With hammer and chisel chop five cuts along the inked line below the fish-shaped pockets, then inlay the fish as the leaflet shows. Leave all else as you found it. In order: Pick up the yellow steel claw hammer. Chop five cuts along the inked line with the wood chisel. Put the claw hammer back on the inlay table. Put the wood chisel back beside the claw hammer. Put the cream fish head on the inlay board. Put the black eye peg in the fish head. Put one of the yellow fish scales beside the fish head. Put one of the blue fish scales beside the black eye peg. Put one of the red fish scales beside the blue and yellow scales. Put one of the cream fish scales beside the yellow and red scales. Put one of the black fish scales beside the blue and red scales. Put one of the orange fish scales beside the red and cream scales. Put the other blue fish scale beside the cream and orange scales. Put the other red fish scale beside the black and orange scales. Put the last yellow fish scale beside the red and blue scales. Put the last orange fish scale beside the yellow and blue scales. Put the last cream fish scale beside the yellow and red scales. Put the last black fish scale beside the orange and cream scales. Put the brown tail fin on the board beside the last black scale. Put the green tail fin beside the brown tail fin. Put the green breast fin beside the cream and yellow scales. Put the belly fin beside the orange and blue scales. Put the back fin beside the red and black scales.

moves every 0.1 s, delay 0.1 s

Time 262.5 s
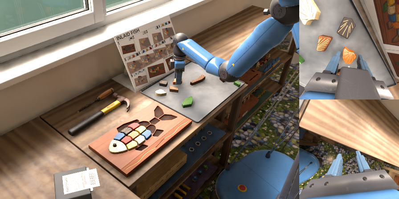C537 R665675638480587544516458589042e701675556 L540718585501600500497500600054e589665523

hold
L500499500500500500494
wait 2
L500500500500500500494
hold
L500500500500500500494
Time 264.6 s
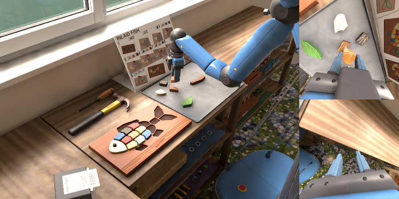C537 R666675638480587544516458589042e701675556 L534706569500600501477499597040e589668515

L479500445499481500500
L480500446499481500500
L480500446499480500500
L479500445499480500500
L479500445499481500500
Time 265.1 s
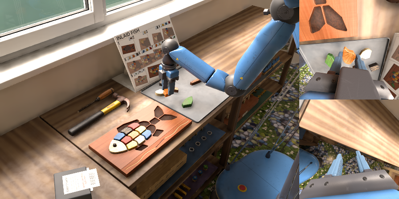C537 R666675638480587544516458589042e701675556 L523706539501600501443500582040e590671502

L479500446499481500500
L479500446500481500500
L479500446500481500500
L478501445499481500500
L479503447499481500500
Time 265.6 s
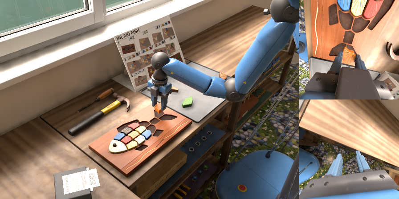C537 R666675638480587544516458589042e701675556 L512706508501600502417500556040e587671494

L483510456499484501500
L488514469499489501500
L493510484499495500500
L497503495
hold
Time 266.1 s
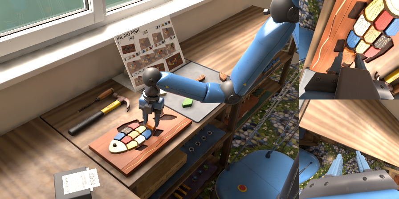C537 R665675638480587544516458589042e701675556 L504711488501600501406500533040e582669489

hold
L501503501500499500500
L501506502
L500506501
L499505500500500501500
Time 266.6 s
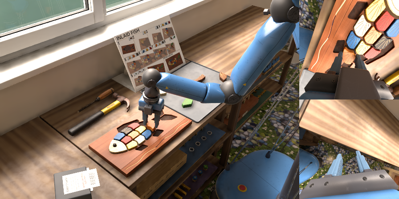C537 R666675638480587544516458589042e701675556 L504712488501600500405501533040e582669489

L500504500
L501504500
hold
hold
L500500500500500500515
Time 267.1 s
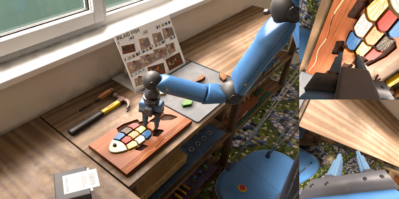C537 R666675638480587544516458589042e701675556 L504715488500600500405500533040e583669489

hold
hold
hold
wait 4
L500497500
L500493502500501500500
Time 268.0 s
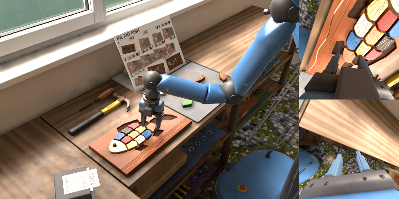C537 R666675638480587544516458589042e701675556 L504715488500600500405500533055e583669489

L502485514500505500500
L505479528500511500500
L509484544500518500500
L511492557500522500500
L512498562500524499500
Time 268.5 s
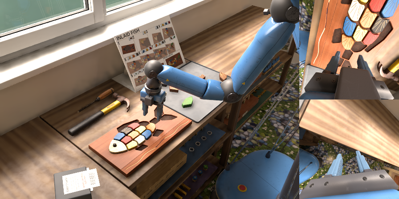C537 R666675638480587544516458589042e701675556 L506707500500600500412500548055e583669492

L511499562500524499500
L511500562500524500500
L511500562501525500500
L511501563501525500500
L511505560501523500500
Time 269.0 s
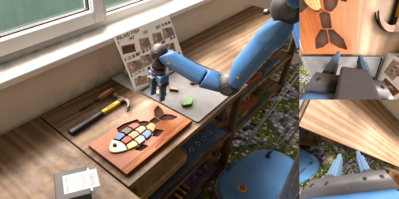C537 R665675638480587544516458589042e701675556 L512707534500600500443500582055e583668503

L509513549501519500500
L506519535501514500500
L503514518500507500500
hold
L500500500
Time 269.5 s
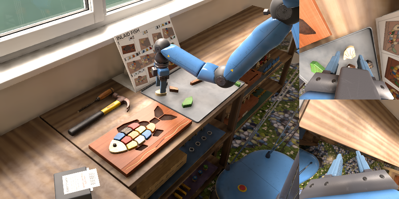C537 R665675638480587544516458589042e701675556 L516713558500600499471501596055e581665513

hold
L500500500501500500500
L499505500
L499510500
L500511500
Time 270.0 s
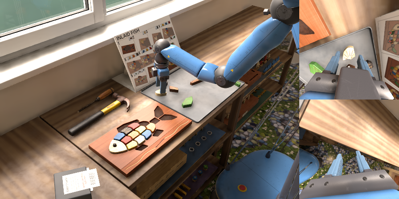C537 R666675638480587544516458589042e701675556 L516714558500600500471500596055e581665512

L500509500
hold
L500501500
hold
hold
L500500500501500500494
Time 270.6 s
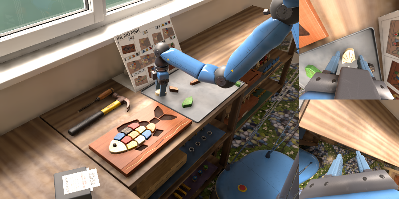C537 R666675638480587544516458589042e701675556 L516718558500600500471500596055e582666512

hold
hold
hold
L500499500499500500494
hold
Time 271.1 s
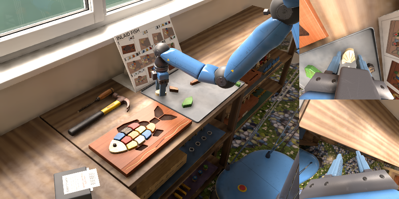C537 R666675638480587544516458589042e701675556 L516718558500600501471499596049e582666512

L500500500500500500494
hold
L501500500500500500494
hold
L500500500
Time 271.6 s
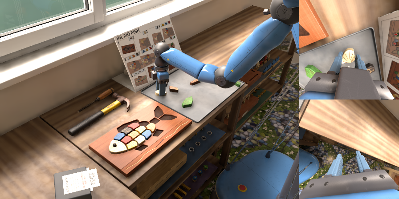C537 R666675638480587544516458589042e701675556 L516718558500600500471500596040e582666512

hold
hold
L500488500
L500476498500502500500
L498475492500511500500
L495480485500520500500
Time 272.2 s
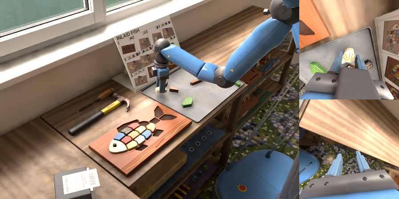C537 R665675638480587544516458589042e701675556 L516711557500600501475499597040e581665512

L493487480500527500500
L492493477500532500500
L492497475500534500500
L493498475500534500500
L493499475499534500500
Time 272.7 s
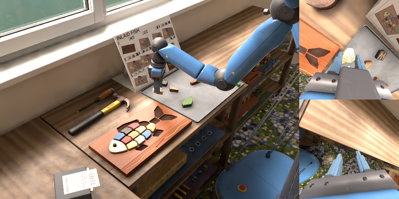C537 R665675638480587544516458589042e701675556 L512706545500600501531499595040e581666508

L492499475499534500500
L492500475500534500500
L492500476500534500500
L492500476500534500500
L492500475500534500500
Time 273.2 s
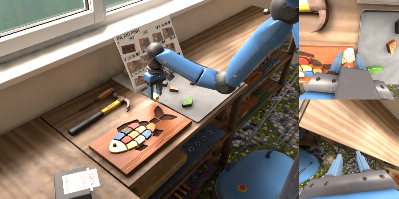C537 R666675638480587544516458589042e701675556 L508706531501600501582499557040e580667503

L492500475500534501500
L492499475499534501500
L493499475499534500500
L492500475500534500500
L492500475500534501500
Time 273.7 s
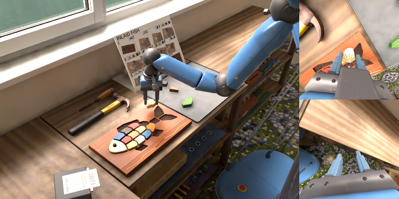C537 R666675638480587544516458589042e701675556 L504706517501600500600499495040e579667499

L492499476500534501500
L492500476500534500500
L492501475500534500500
L492502475499534500500
L492504476499533501500
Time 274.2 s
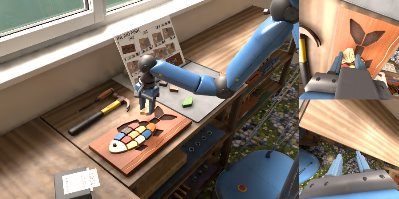C537 R666675638480587544516458589042e701675556 L499707503500600500576500436040e577667494

L493508479500530501500
L495512482500525500500
L497508489500514500500
L499503497
L500500500500501500500
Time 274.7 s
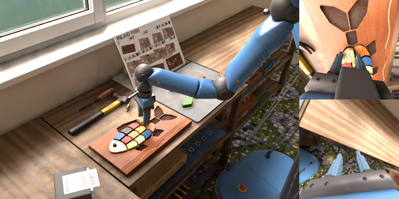C537 R665675638480587544516458589042e701675556 L497711495500600500543500410040e575666491

hold
hold
L500503500
L500506501500499501500
L501506501
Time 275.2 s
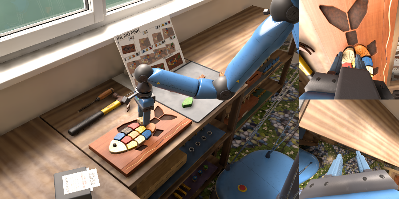C537 R666675638480587544516458589042e701675556 L497712495500600500543500410040e575666491

L501505500
L500505500
L500504500
hold
L500501500
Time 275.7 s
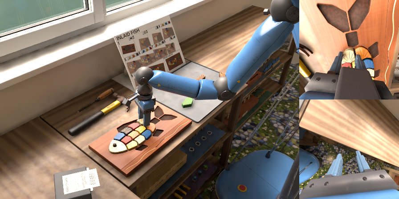C537 R666675638480587544516458589042e701675556 L497714495499600500543500410040e576666491

hold
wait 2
L500500500500500500510
L500500500500500500506
hold
hold
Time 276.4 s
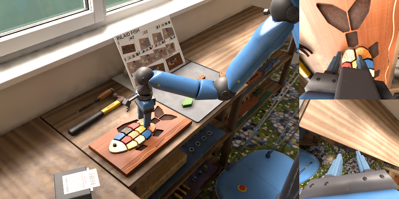C537 R666675638480587544516458589042e701675556 L497715495499600500543500410050e576666491

hold
hold
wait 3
L500497500
L500493502
L503485511500503500500
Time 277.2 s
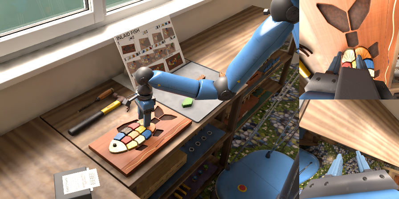C537 R666675638480587544516458589042e701675556 L497714495499600500543500410046e576666491

L507480522500506500500
L512485537500510500500
L516492549500513500500
L518497554500514499500
L518499554500514499500
